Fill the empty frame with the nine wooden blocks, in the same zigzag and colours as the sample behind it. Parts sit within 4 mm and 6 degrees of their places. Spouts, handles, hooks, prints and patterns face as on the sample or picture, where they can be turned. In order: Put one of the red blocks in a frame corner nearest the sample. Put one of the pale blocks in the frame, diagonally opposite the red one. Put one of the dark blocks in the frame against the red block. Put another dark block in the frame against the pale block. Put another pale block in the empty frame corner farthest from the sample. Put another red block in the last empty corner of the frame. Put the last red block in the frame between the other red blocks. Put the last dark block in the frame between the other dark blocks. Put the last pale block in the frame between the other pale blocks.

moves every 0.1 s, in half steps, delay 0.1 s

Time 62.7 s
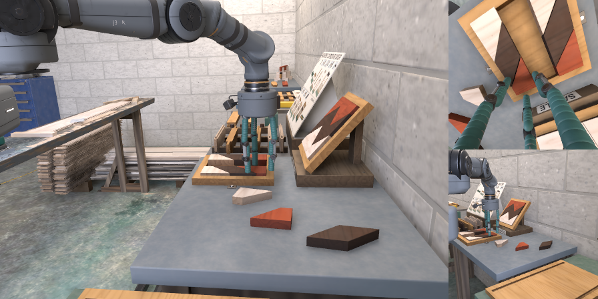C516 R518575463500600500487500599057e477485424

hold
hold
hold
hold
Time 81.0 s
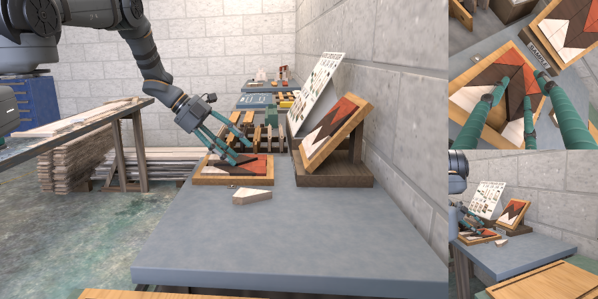C516 R505571478573568492568427493065e442475448

hold
hold
hold
hold
R499494498
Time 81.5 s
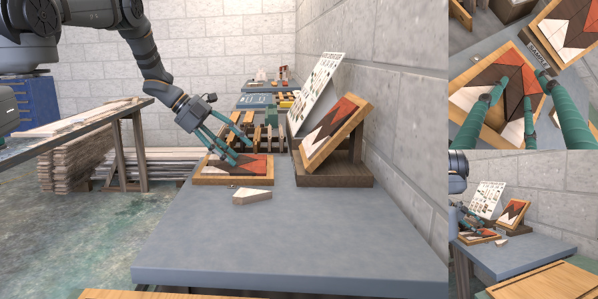C516 R505571478573568492568427493070e442475448

R499488494500502500500
R499482476500504500500
R500480455501508502510
R503486429501512502500
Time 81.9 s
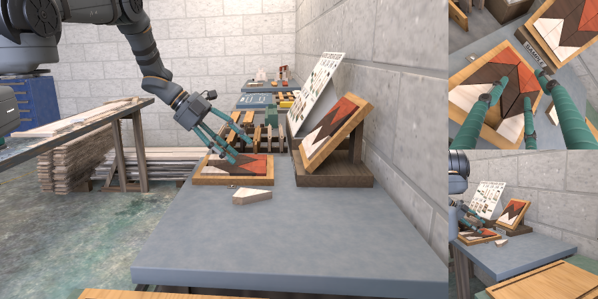C516 R505568475573568490567427491070e442473447

R504494409501514502500
R504498398501516502500e517476452
R504500394501518502500
R505500391501518502500
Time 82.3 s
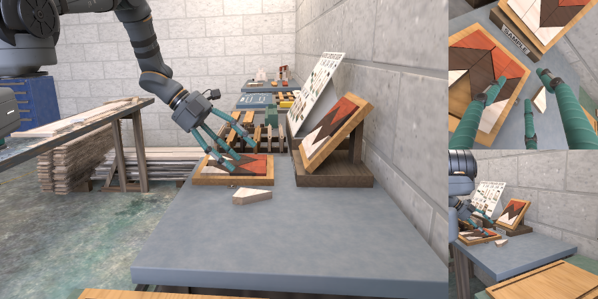C516 R506567455570569484567428483080e445466438

R504502400498518501500
R503506416498516501500
R501510435498512501500
R500510455498508501500
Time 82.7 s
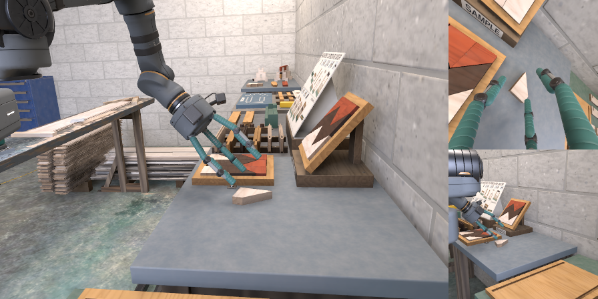C516 R507567434568570476565428475080e449463429

R501506475
R500502491500502500500
hold
hold
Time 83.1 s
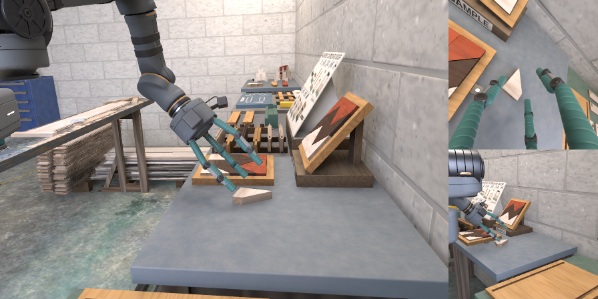C516 R507568429567570474564428473080e450463427

hold
R500508500
R500518500
R502524499499500498500
R502526499499500498481
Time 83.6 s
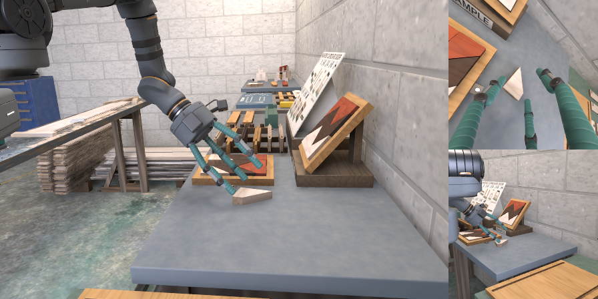C516 R507571429567569473564428473080e450465428

R499520498
R500512500
hold
hold
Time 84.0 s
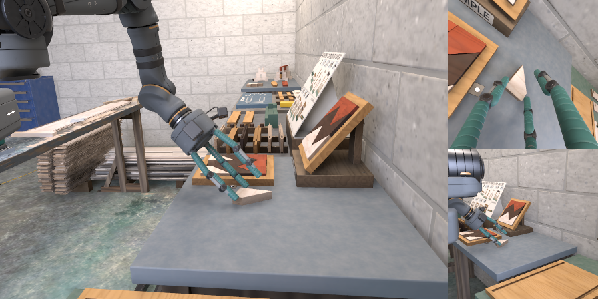C516 R507575429567569473564428474066e451469429

hold
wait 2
R500492500498500501507
R500482500
R497468504500500500500
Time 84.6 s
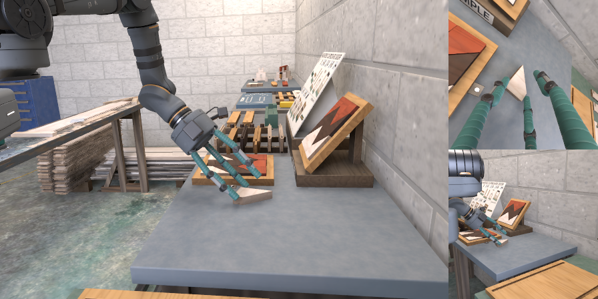C516 R507574429567569473564428474065e451468429

R495458509500498500500
R488458526498496501500
R483466546498494501500
R475480568496492500500e470496526
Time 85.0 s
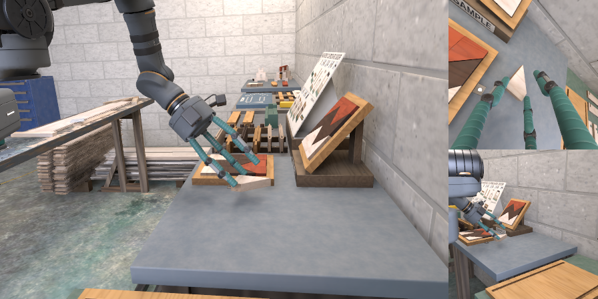C516 R506566432567570474565428475065e449461428

R469492582496488500500e466510539
R465500588496486500500e464514549
R465502588496486502500e466516545
R464500591496486502500
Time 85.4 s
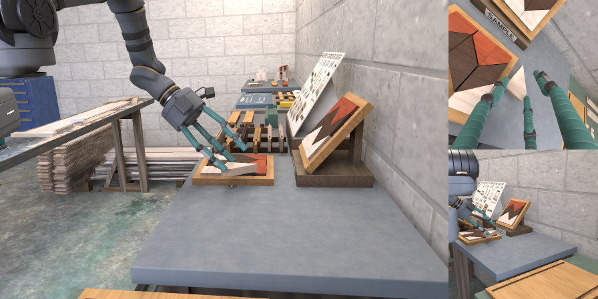C516 R499564448569569477567428483065e442462437

R467498587496488500500
R467500587496488500500
R467502583496486500500
R473506571496488500500
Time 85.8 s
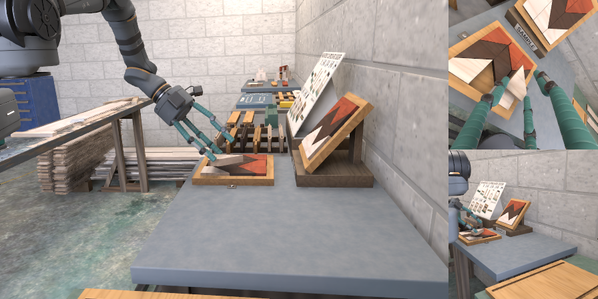C516 R492564468570569481569428492065e434466447

R478508555498492501500
R486508536500494500500
R494506519
hold
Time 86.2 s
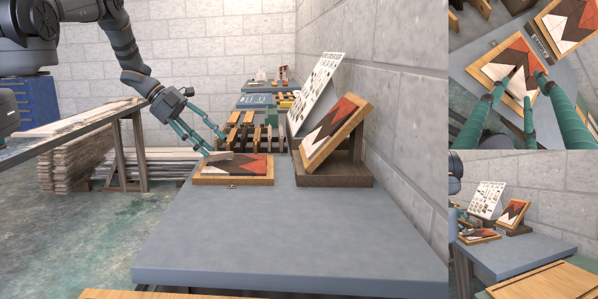C516 R486565480571569484569428498065e429470454

R499500503
hold
hold
R499504498
R497510499498500501500
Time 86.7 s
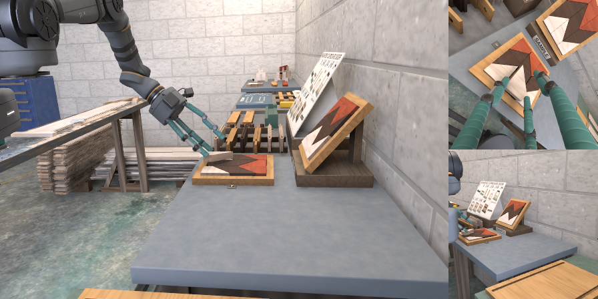C516 R486565481571569484569428499065e429471454

R500510500
R501508502
R504506503502500499500
R505504502504500500500
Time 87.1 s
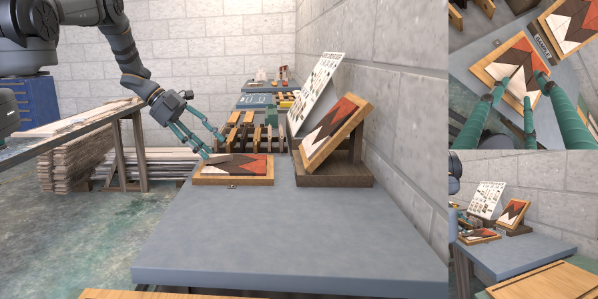C516 R486567481571569484570428499065e429472455

R506504499509500500500
R505508496513500498500
R500510496513500498500
R498512496509502500500
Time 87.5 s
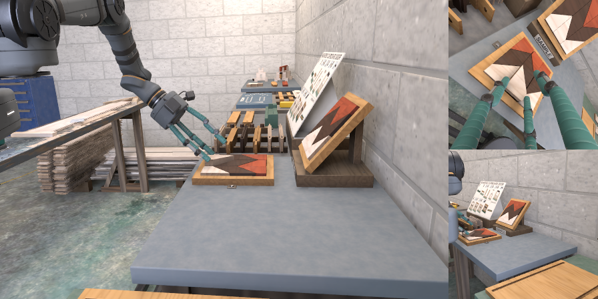C516 R487569481571569488569428495065e430472453

R499510498504502500500
R500506500
R500502500
hold
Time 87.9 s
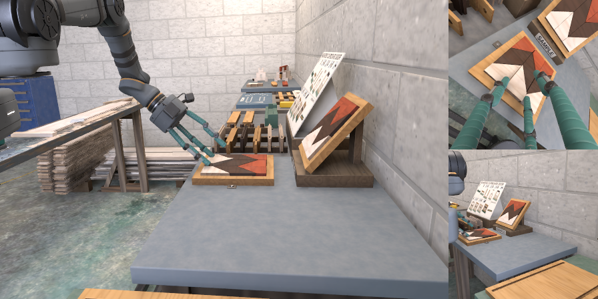C516 R487571481572569491569428491065e430473452

hold
R500500500500500500510
R500500500500500500505
hold
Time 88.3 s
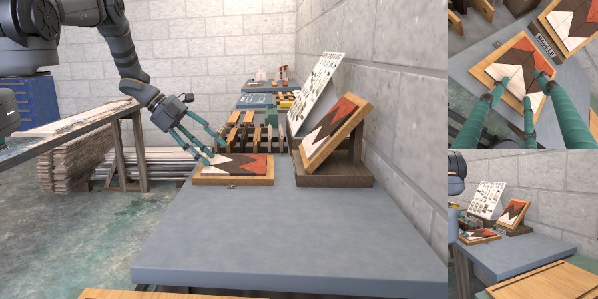C516 R487571481571569491569428491069e430473452

hold
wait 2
R500492500
R500478500
R494456501
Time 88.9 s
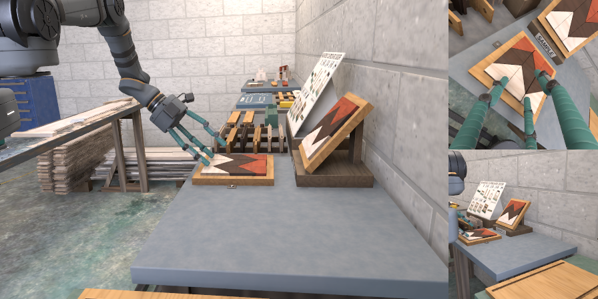C516 R487570481571569491569428491070e430473452

R481440503
R462434505
R450440507499500498530
R456458506
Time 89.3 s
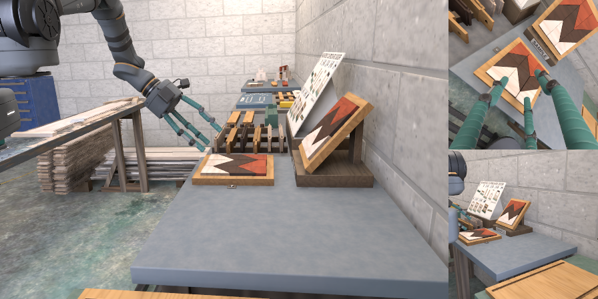C516 R483558481571570491569428491070e427462449

R471476505e481488494
R487492502
hold
hold
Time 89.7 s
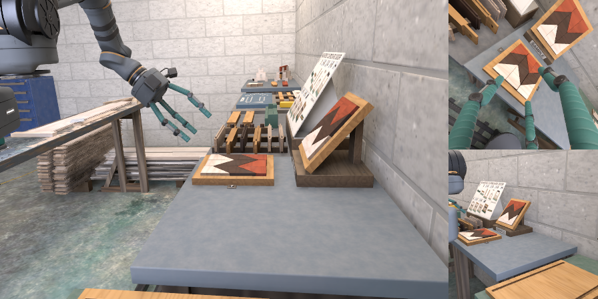C516 R476552482572569491568428491094e422458448

hold
hold
R502498499
hold
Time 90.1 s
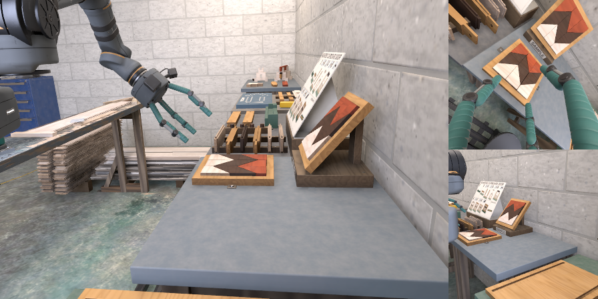C516 R476552482572569491568428491100e422459449

R500500500
hold
hold
hold
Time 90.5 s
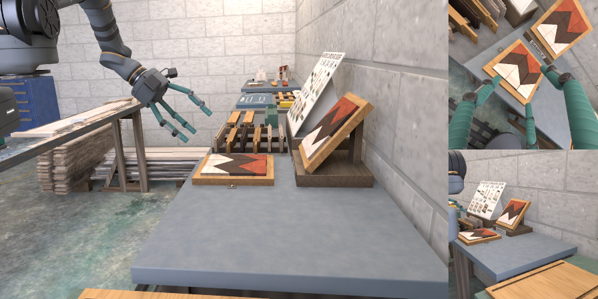C516 R476552482572569491568428491100e422458448

hold
hold
hold
hold
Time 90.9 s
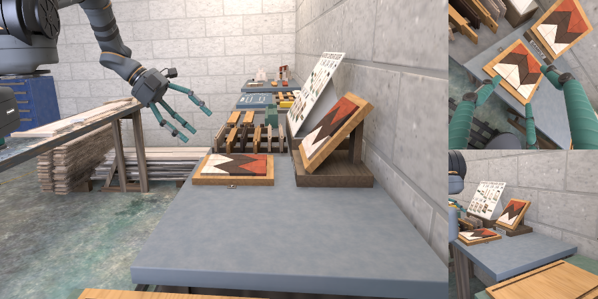C516 R476552482572569491568428491100e422458448

done
